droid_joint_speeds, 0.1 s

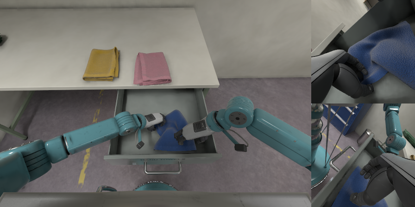R joints 27 46 -47 121 65 -69 -38, 325 -131 782, 0 -5 -100, -1 100 -5, 50, tips 15 14 124, 21 79 125, 4 80 125. L joints 38 23 -72 85 29 -30 10, 436 -9 670, 10 -14 -99, -57 81 -17, 27, tips 15 -26 124, 21 -68 125, 4 -68 125. Torso joints 282. Base. Head 0 57. Camera 148 0 1324, 54 0 -84, 0 -100 0

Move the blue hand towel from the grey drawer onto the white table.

[0.00, 0.00, 0.00, 0.00, 0.00, 0.00, 0.00, 0.48, 0.000, 0.000, 0.000, 0.000, 0.000, 0.000, 0.000, 0.000, 0.000, -0.02, 0.00, 0.01, -0.02, 0.00, 0.11, -0.02, 0.97, 0.011, -0.125, -0.045, -0.005, 0.087, -0.025, 0.000, 0.046, -0.015, 0.000, 0.000, 0.000, 0.00, 0.00, 0.00]
